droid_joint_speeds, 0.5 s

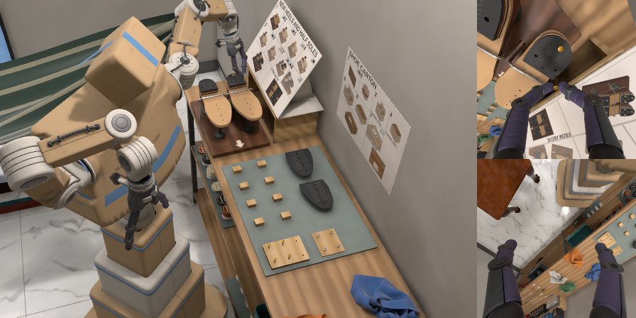R joints 160 30 -118 115 -78 58 76, 279 -238 500, 0 0 -100, 0 100 0, 126, tips 0 -74 146, 0 74 147. L joints 71 123 -115 59 -43 43 -45, -30 762 197, 31 2 -95, -6 100 1, 6, tips 0 11 147, 0 -12 147. Torso joints 593. Base. Camera 897 -883 1619, -35 61 -72, 86 51 1

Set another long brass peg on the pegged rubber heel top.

[0.00, 0.00, 0.00, 0.00, 0.00, 0.00, 0.00, 0.00, 0.000, 0.000, 0.000, 0.000, 0.000, 0.000, 0.05, 0.00, -0.07, -0.03, 0.03, 0.01, -0.02, 1.00, 0.000, 0.000, 0.000, 0.000, 0.000, 0.000, 0.000, 0.000, 0.000, 0.000]
